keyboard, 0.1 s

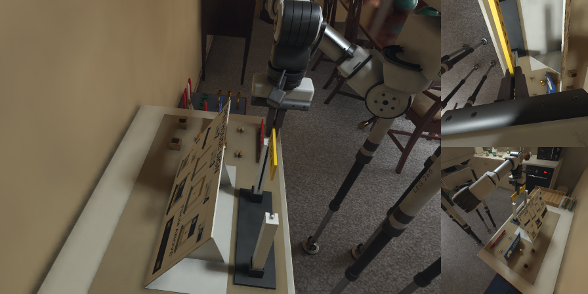R 131 372 466, 0 100 1, -99 0 11, 4. Base. Camera 698, 4 67 74, 100 -5 0

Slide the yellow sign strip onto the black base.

> d1 f6 s12 x4
